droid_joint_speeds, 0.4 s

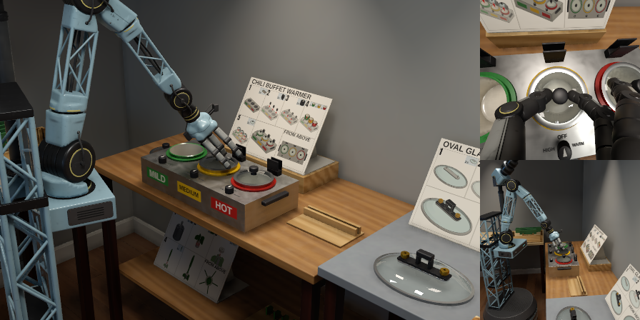R joints -29 9 -20 138 15 1 75, 612 84 175, 54 4 -84, 16 -99 5, 26, tips 0 -26 175, 30 95 176, 0 24 178, -30 95 176. Torso joints 462. Base. Camera -287 -1910 1066, 41 82 -39, 90 -44 0

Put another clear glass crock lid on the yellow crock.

[-0.23, -0.05, -0.24, -0.01, -0.04, 0.07, 0.04, 0.71, 0.000, -0.030, 0.001, 0.000, 0.041, -0.023, 0.000, 0.029, 0.001, 0.000, 0.043, -0.023, 0.000, 0.000, 0.000, 0.000]
